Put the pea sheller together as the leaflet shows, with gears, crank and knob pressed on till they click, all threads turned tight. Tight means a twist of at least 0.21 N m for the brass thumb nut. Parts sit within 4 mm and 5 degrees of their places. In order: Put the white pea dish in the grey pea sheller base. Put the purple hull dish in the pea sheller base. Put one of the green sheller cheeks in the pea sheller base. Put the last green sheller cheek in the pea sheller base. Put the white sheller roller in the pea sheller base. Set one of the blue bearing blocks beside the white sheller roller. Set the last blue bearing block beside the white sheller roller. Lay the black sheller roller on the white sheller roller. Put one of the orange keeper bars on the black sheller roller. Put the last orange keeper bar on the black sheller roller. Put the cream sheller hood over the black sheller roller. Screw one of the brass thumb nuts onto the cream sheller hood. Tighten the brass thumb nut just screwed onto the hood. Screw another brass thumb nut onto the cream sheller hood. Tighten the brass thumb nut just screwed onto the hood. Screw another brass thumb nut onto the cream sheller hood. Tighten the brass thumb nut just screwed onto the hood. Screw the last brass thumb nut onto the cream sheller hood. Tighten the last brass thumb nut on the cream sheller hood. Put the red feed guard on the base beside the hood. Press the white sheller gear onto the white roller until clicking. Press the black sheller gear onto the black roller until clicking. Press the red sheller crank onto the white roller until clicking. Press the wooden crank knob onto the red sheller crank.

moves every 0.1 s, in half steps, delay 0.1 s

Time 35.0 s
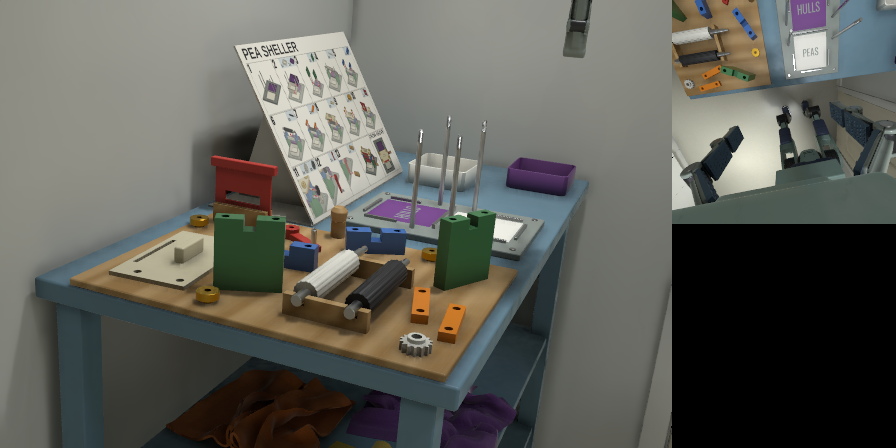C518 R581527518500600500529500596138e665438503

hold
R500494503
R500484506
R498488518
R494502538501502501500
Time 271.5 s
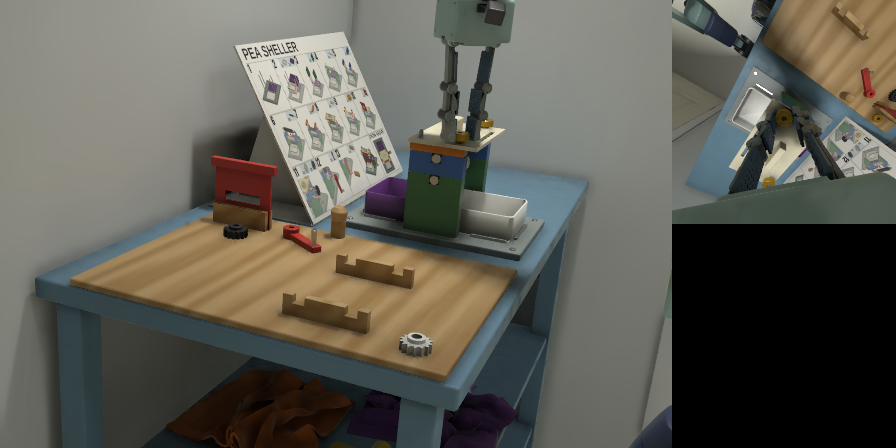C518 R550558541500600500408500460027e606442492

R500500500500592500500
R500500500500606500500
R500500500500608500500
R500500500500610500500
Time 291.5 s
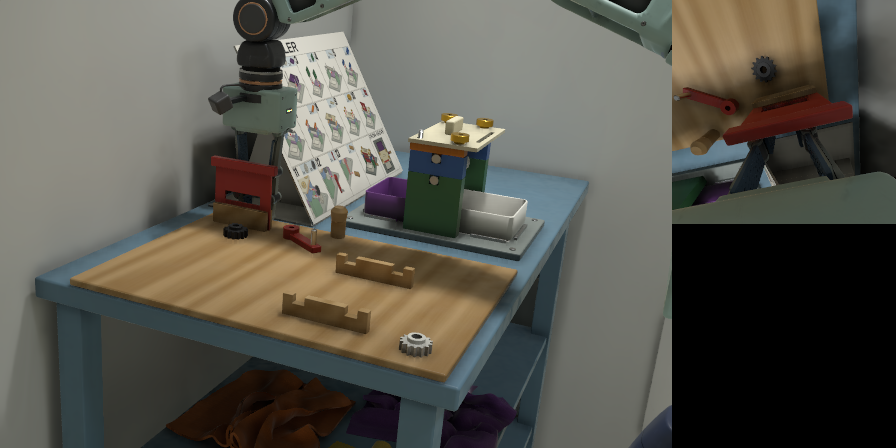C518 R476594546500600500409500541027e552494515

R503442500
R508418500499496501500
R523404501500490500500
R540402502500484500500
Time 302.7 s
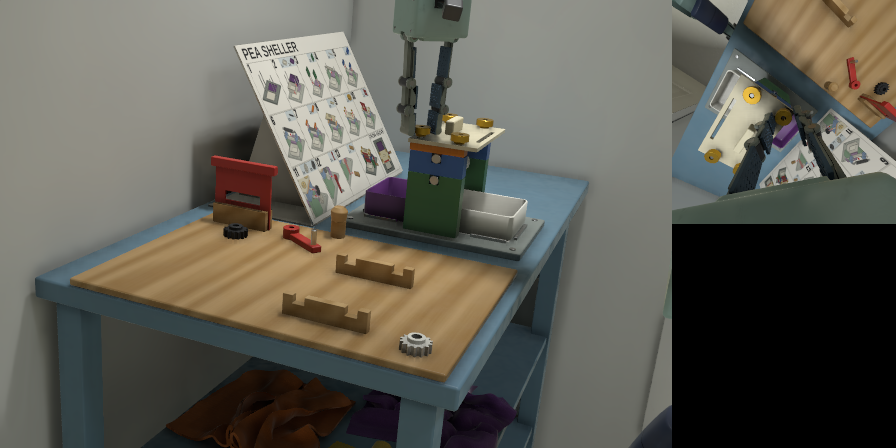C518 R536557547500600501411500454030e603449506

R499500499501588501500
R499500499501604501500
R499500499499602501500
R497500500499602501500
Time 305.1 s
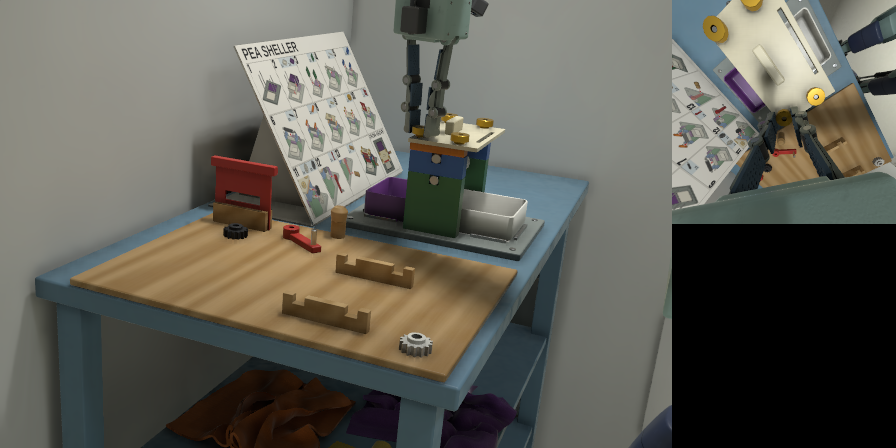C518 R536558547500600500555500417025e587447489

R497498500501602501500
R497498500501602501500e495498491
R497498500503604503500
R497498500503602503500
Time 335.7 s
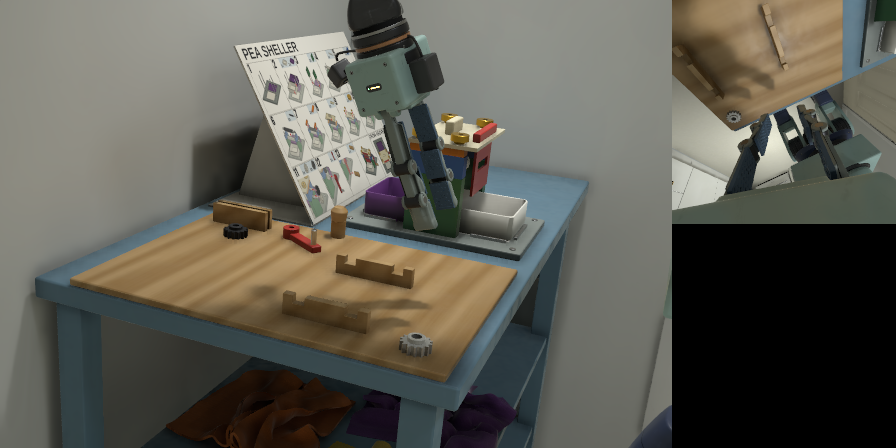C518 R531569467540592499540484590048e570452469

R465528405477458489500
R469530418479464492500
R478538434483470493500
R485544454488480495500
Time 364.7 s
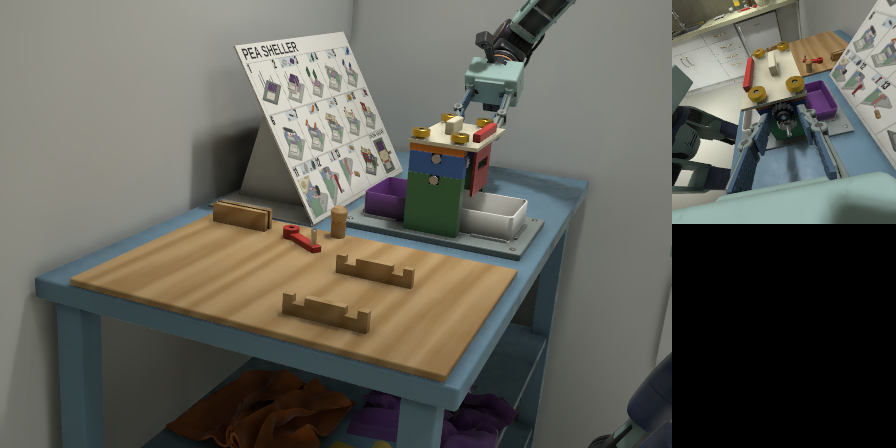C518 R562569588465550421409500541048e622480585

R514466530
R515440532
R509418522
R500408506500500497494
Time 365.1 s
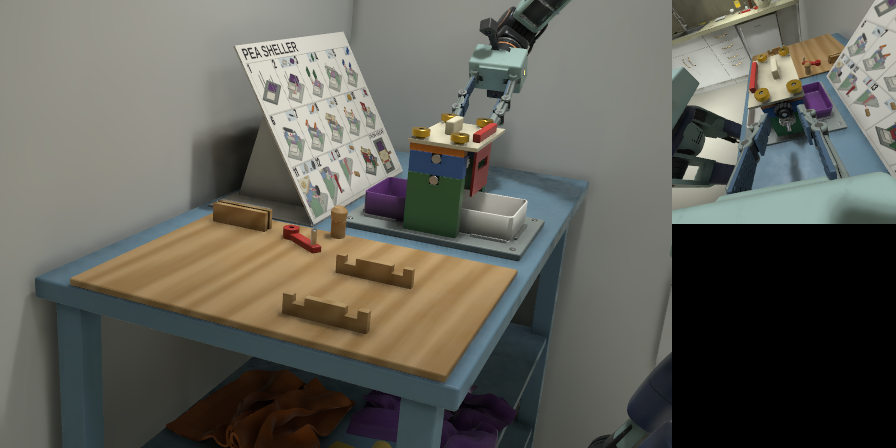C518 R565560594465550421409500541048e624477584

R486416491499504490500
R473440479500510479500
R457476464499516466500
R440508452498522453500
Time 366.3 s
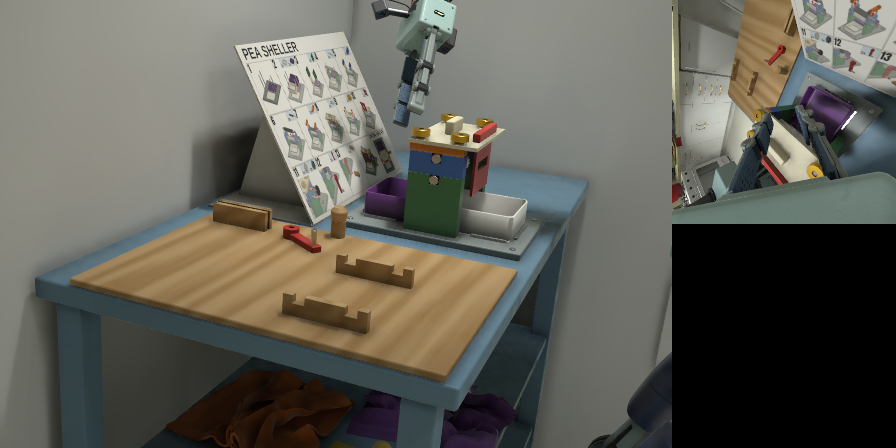C518 R531557567485578439474556578042e598462557

R425536441515548451500
R425534441517548453500
R424536439517550456500
R424536436521552457500
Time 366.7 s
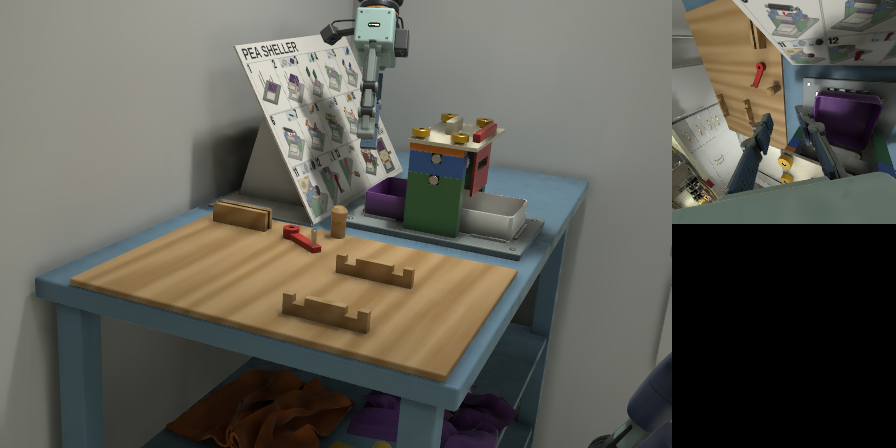C518 R512566552498588452529546584042e579468543

R427534439523552460500
R427534439523552463500
R433532447521548470500
R442528453520542474500
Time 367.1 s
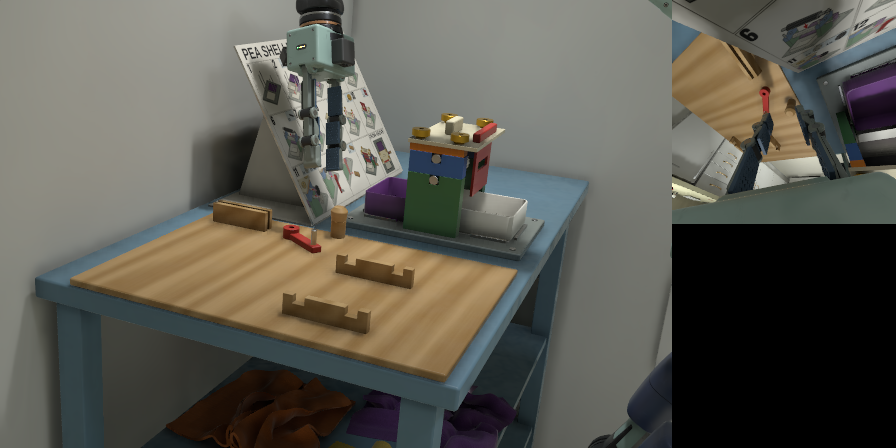C518 R496574539511593466569518570042e564482530

R459526467515530481500
R476532479510520491500
R488526489504512496500
R495514497
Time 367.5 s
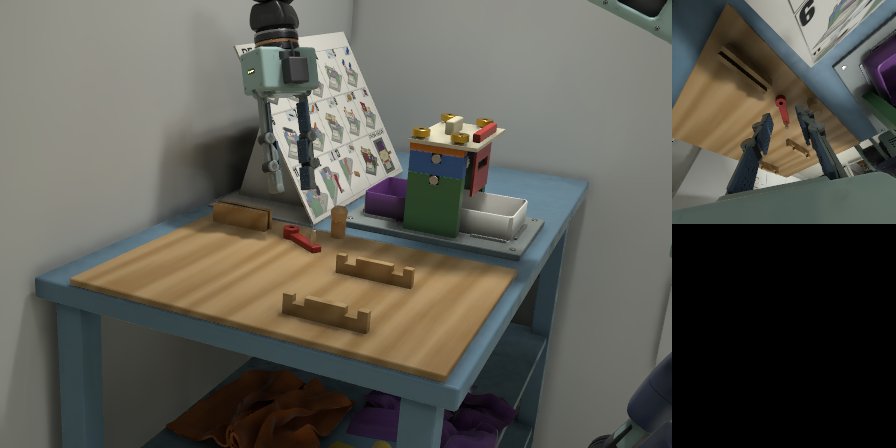C518 R488580532516595473583501555042e558492525

R499506501
hold
hold
hold
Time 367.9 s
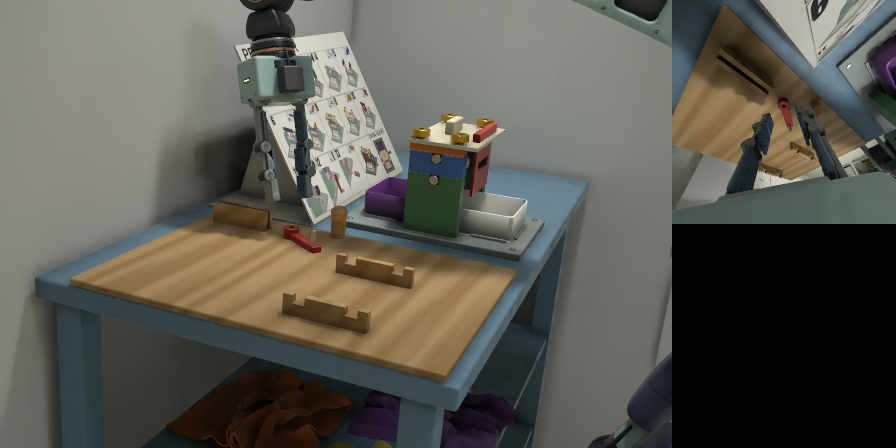C518 R488581532516595473584501554042e557493526

hold
R501510499500504500500
R504520496503506500500
R505530493503504500500
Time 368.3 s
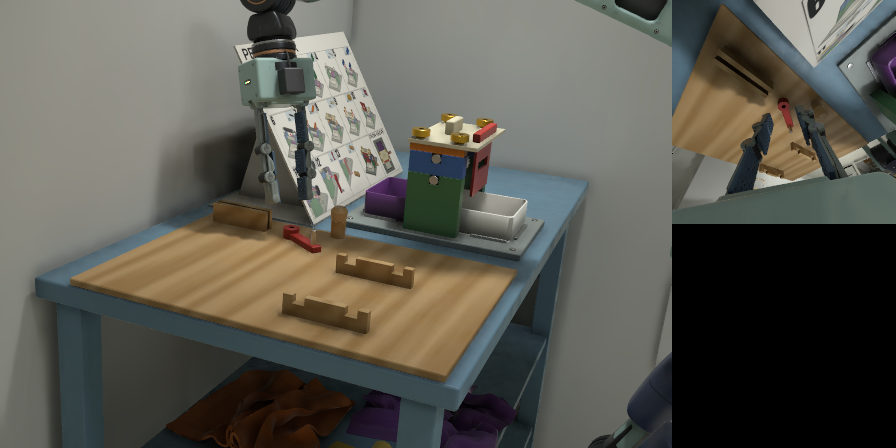C518 R488583532516595473585501552042e558492525

R506536489500504500500
R506540489
R506538489
R505528490e495506488
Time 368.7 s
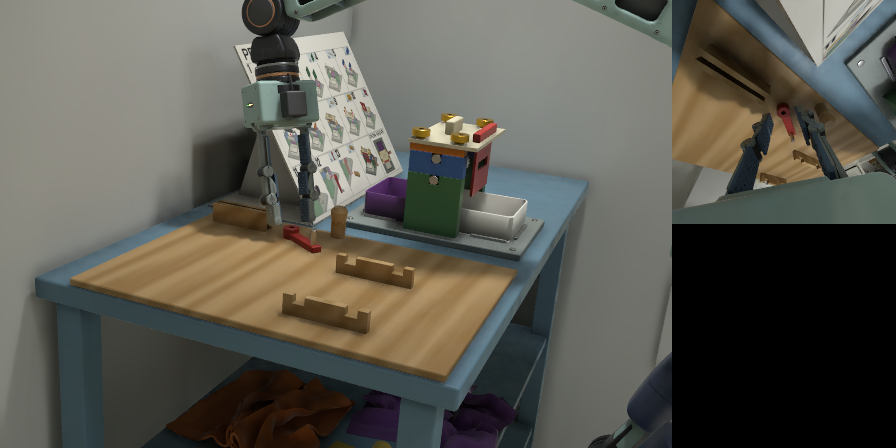C518 R490592529515595473586501551042e557493524

R503518495
R500510497
hold
hold
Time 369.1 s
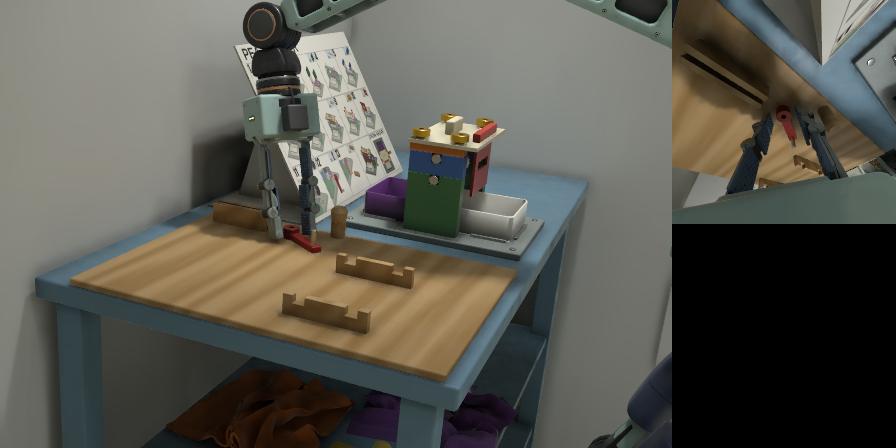C518 R490594529515595473586501551042e556494523

R500500500500500500460
R500500500500500500460
R500500500500500500460
hold
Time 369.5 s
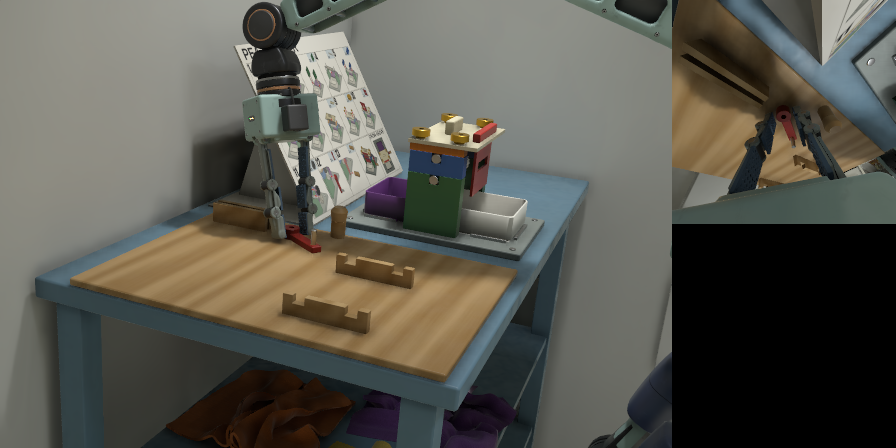C518 R490594529515595473586501551023e556494523

hold
hold
hold
hold
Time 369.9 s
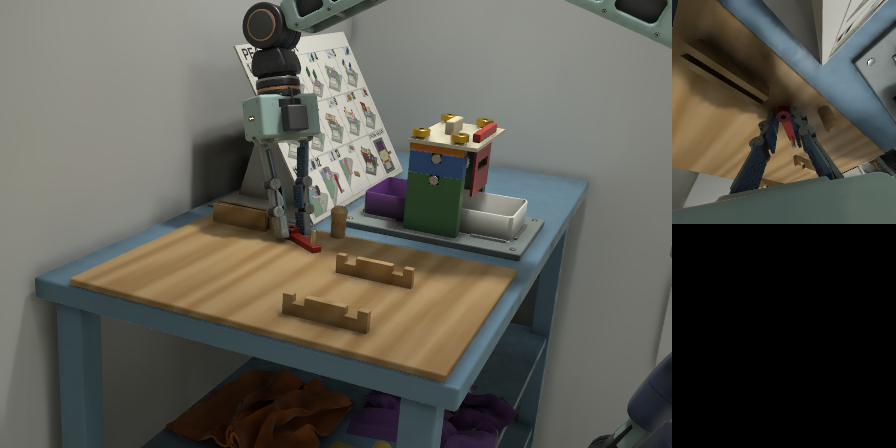C518 R490594529515595473586501551023e556494523

R500486500
R500470500
R500442500
R500418500
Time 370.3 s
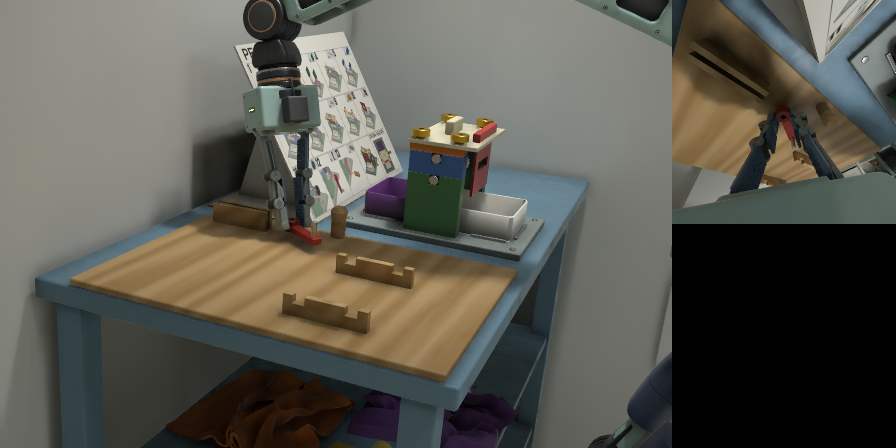C518 R490589529515595473586501551023e557493523

R500400500
R503392503499498501500
R511392509496492504500
R520392519490484509500
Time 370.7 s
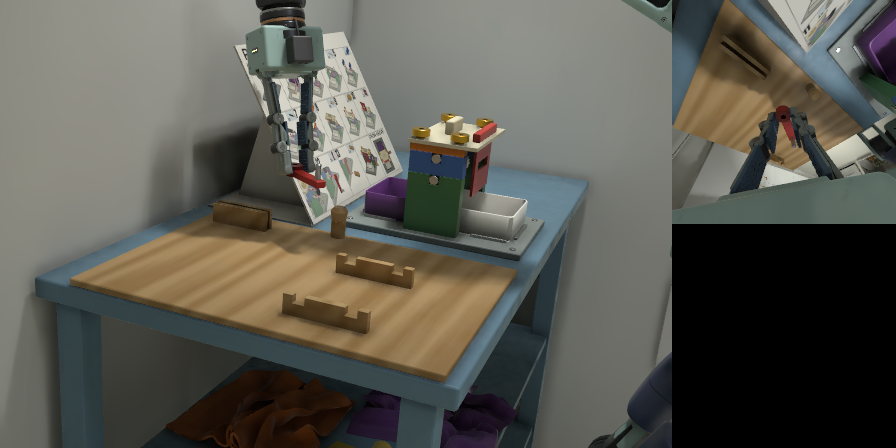C518 R491564529514595472585503553023e563481523

R538408536483472518500
R555428550477462526500
R568452560473456533500
R571472568472452538500
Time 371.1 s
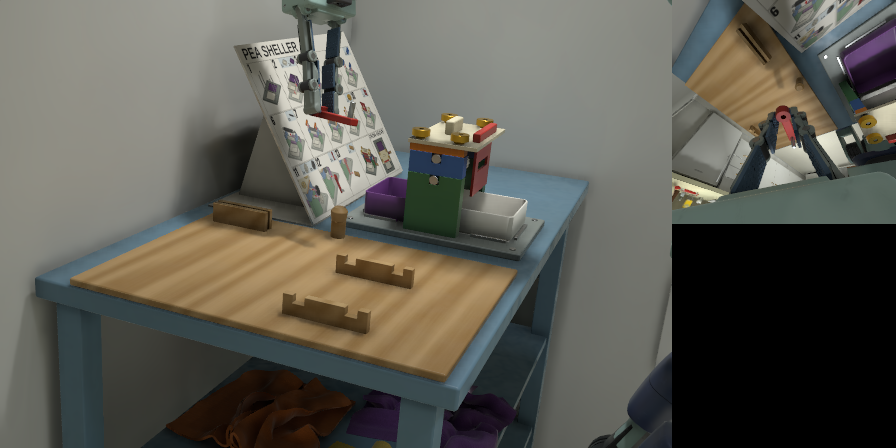C518 R500549538506592462569523569023e573469529

R573482569475450544500
R574484568476448545500
R576484566479450548500e554484554
R574486568480452550500
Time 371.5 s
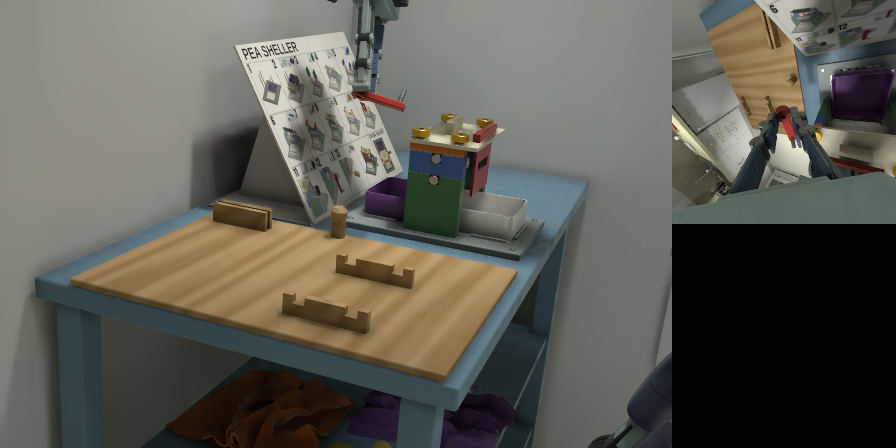C518 R518544554491582444521556580023e591459544

R574484568483456553500
R573484569484458554500
R576484569486458559500
R576484569487460560500
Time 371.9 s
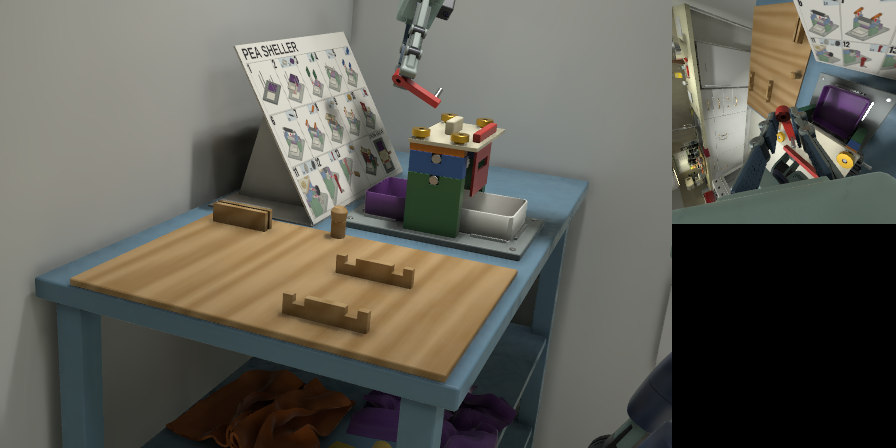C518 R532541568481571432477564573023e599459554

R574484568490464560500
R574486568491466562500
R576486569494470565500
R574488568494472565500
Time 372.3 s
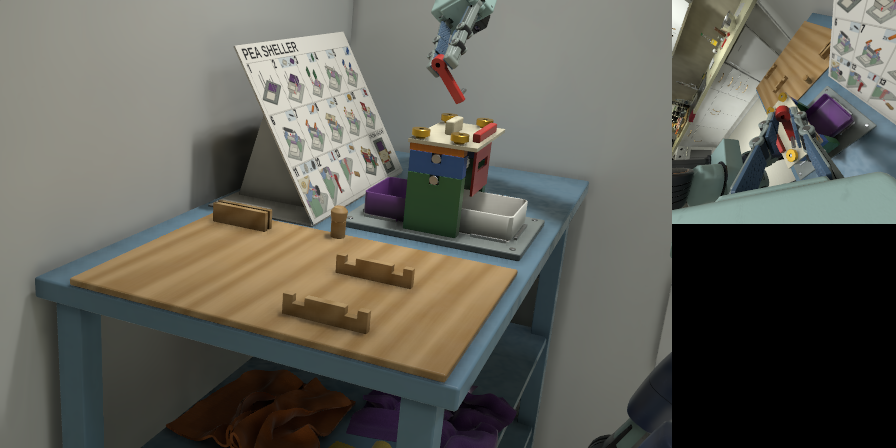C518 R549538583471554421432547557023e610464568

R569506562494476562500
R562530557496480558500
R547562544498486545500
R534588529498492531500e512576549
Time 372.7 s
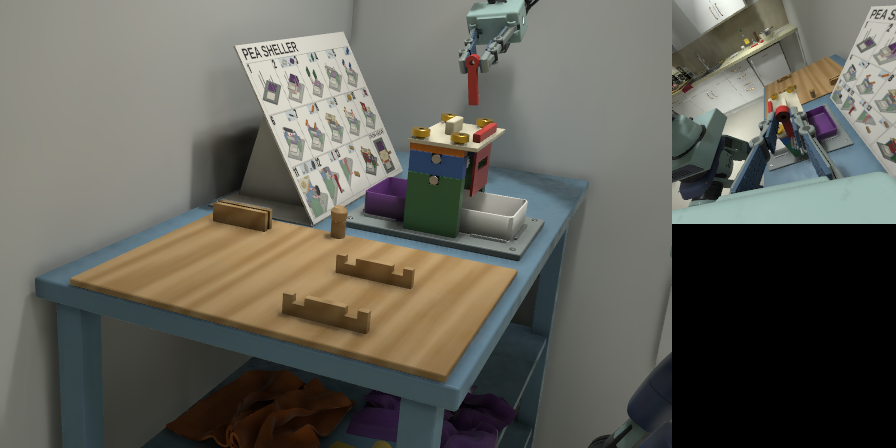C518 R564543597464535413410509542023e622481586

R518604514499496517500
R505608506
R500606500
R499594499
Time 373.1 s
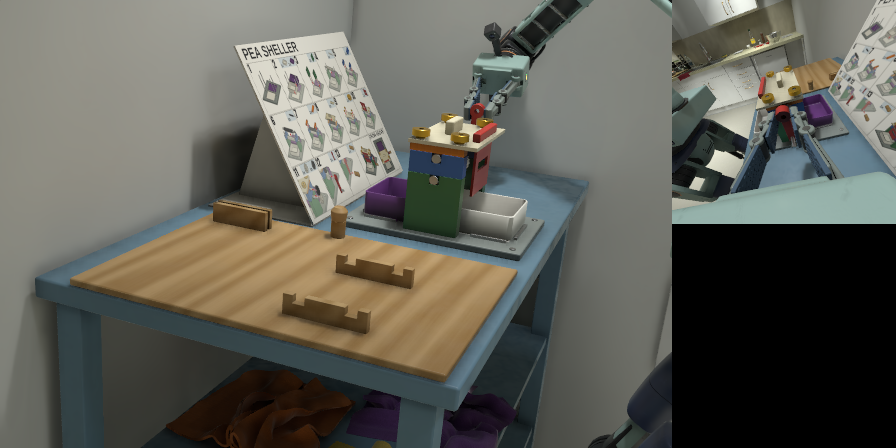C518 R567566599463531412408502540023e622497594

R500574497
R500554497
R497530494
R496512493
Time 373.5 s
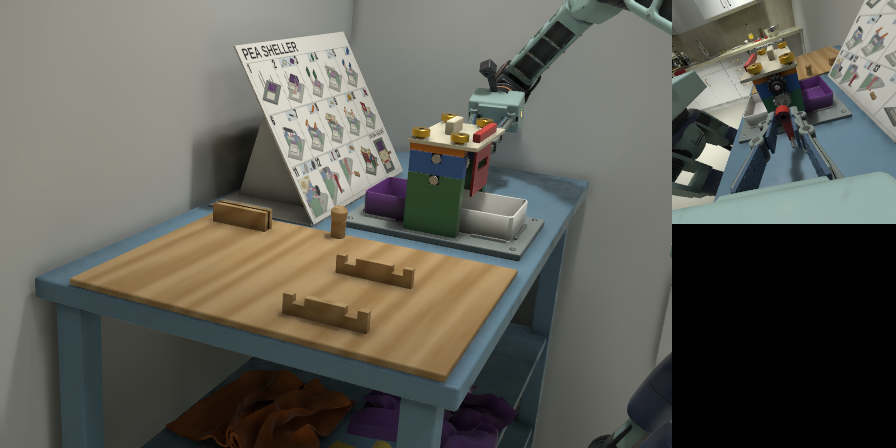C518 R566579599463531413408503540023e621504596

R497500494
hold
hold
hold
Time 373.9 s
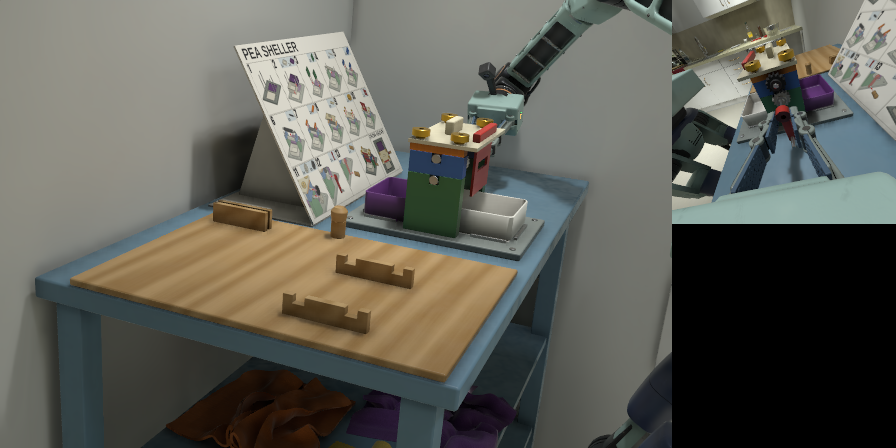C518 R566579598463532413408502540023e621504596

hold
R499500499501500499500
R496498496504500496500
R495498494505502493500
R493498493505502493500
R495498491
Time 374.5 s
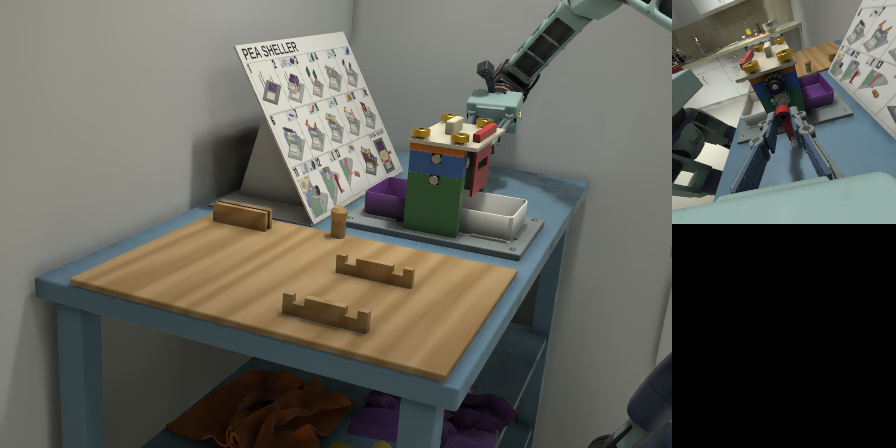C518 R565578597463535414409504541023e620501595

R496500490
R498500491
R496500493
R495500491
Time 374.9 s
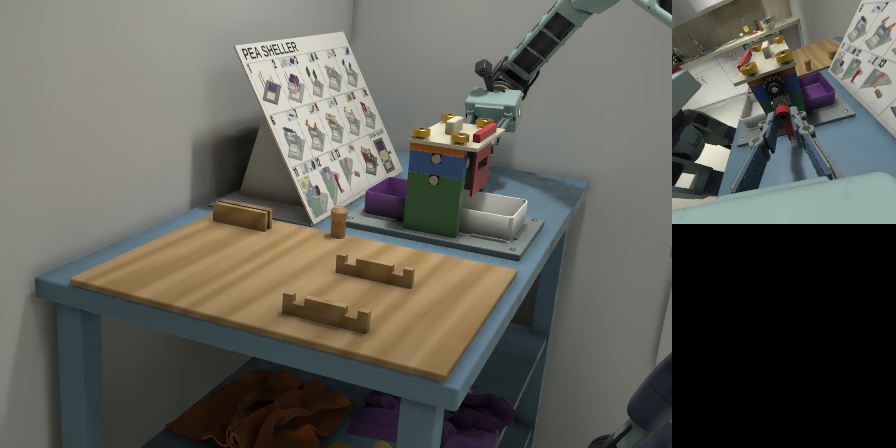C518 R565578595463536414409505541023e620498594

R493500490
R493500490
R495500491
R495500491
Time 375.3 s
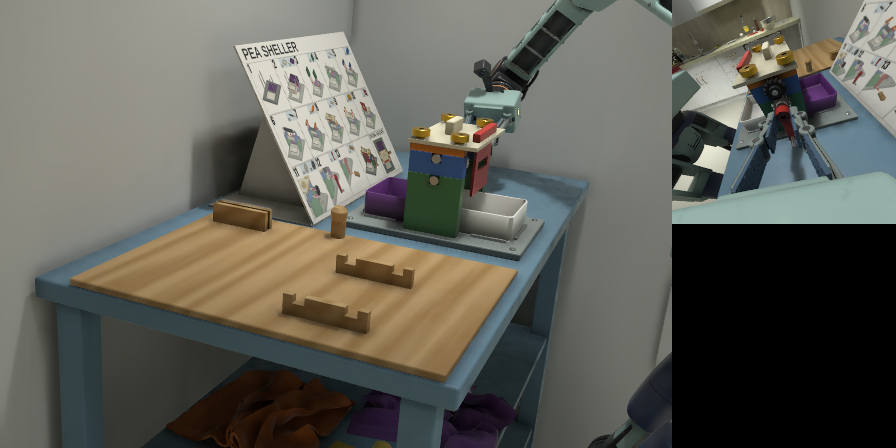C518 R564578593463536414409505541023e619497593

R495500491
R493500490
R493500490e490492495
R500500500
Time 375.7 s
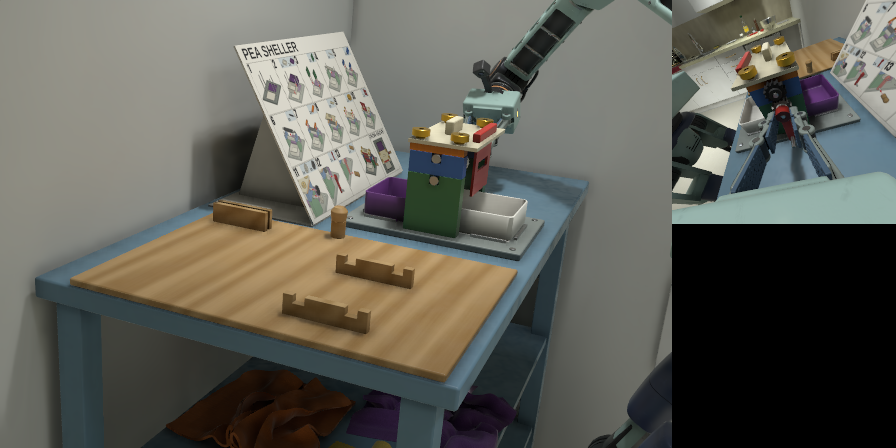C518 R563578591463536414409505541023e619496593

R499500501
hold
hold
hold
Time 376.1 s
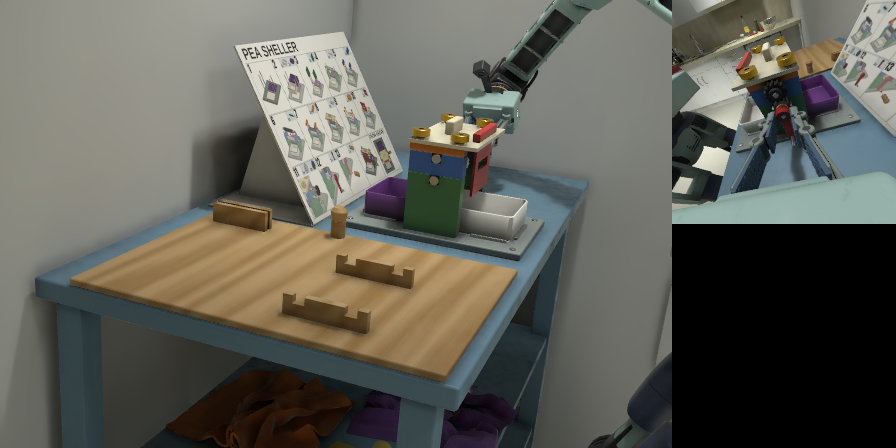C518 R563578591463536414409505541023e618496593

hold
hold
R498500504
R501500507
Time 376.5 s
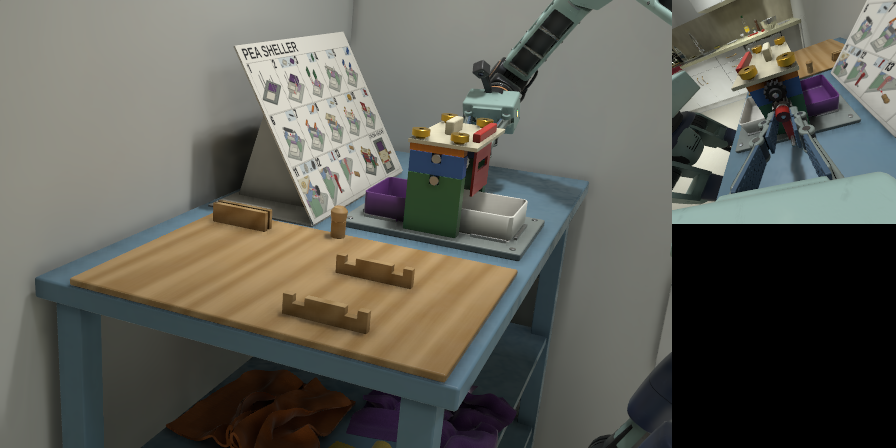C518 R563578591464536414409505541023e618496593

R501500510
R502500511
hold
hold
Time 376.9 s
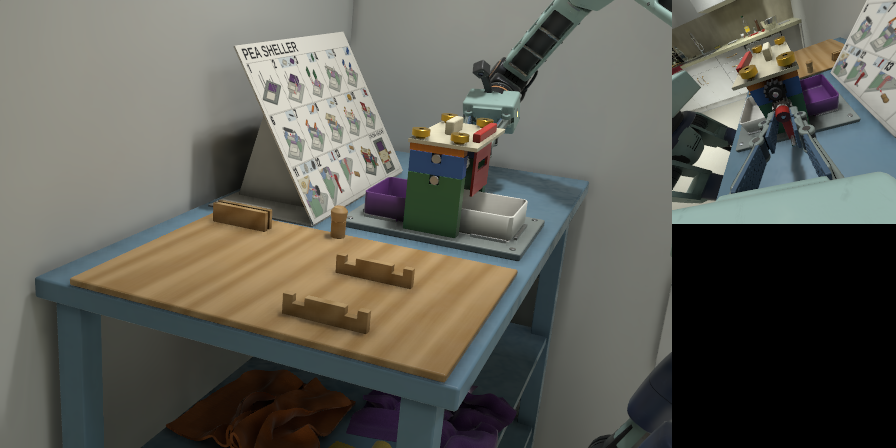C518 R563578592464536414409505541023e618497593

R500500500500500500500
hold
hold
hold
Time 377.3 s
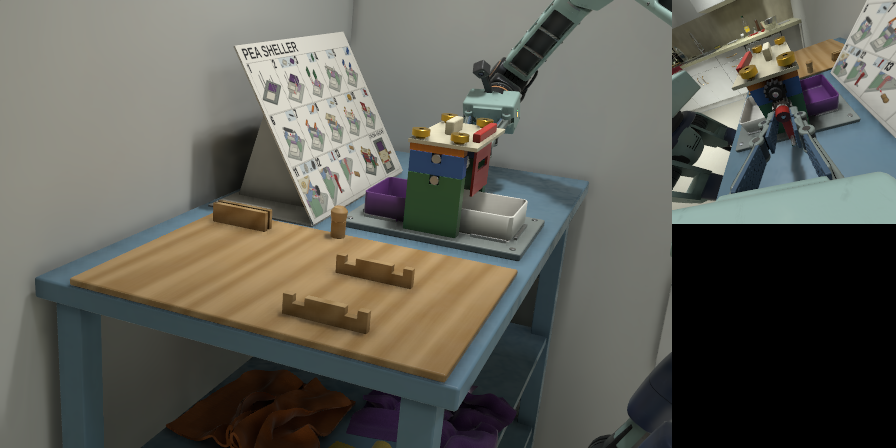C518 R563578592464536414409505541023e618497593

R500500503500500500519
hold
hold
hold
hold
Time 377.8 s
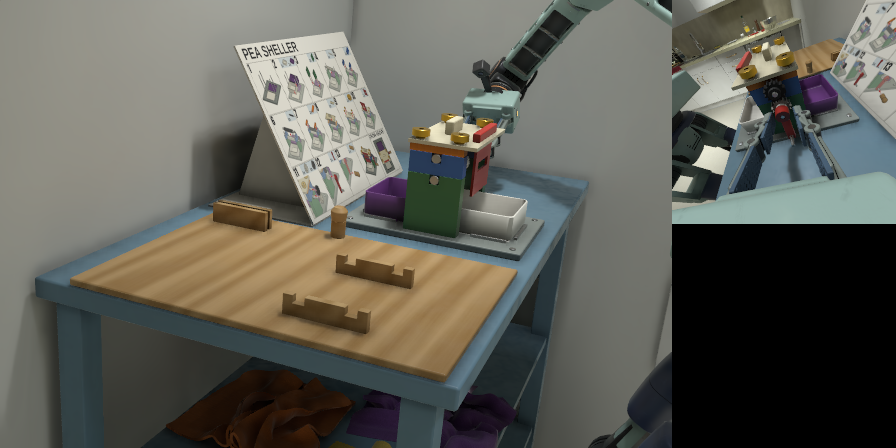C518 R563578592464536414409505541042e618497593

hold
R501500504
R508494517
R513482529
